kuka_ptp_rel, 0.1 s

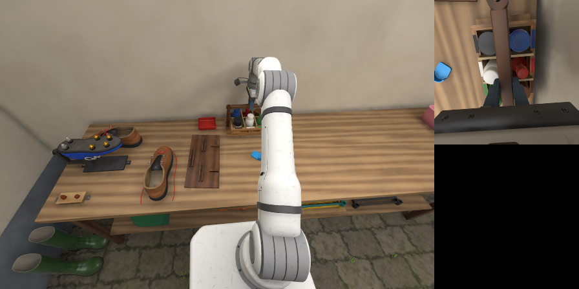R joints 9 57 55 0 68 82, 765 -108 160, 0 0 -100, 100 -1 0, 21. Torso joints 484. Base. Head -5 50. Camera 1 143 761, 64 -6 -77, -9 -100 0

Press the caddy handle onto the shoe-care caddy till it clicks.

PTP_REL {A1 0.00, A2 0.16, A3 -0.02, A4 0.00, A5 -0.13, A6 0.01}
GRIP(0.1)
